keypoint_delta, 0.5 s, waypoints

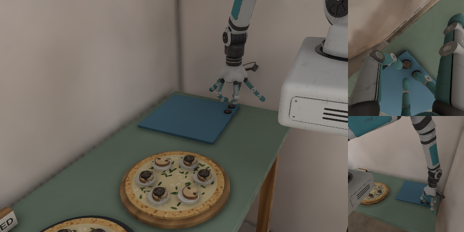R 204 531 1107, 0 100 0, -54 0 -84, 36, tips 0 -26 132, 112 -36 130, 15 21 132, -15 21 132, -109 -35 133. Base. Camera 574, -2 47 88, 100 5 0

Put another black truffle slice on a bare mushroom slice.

R499532498495500496504500501t500501500i500499499m500499500r500500500l497499497 B500500500
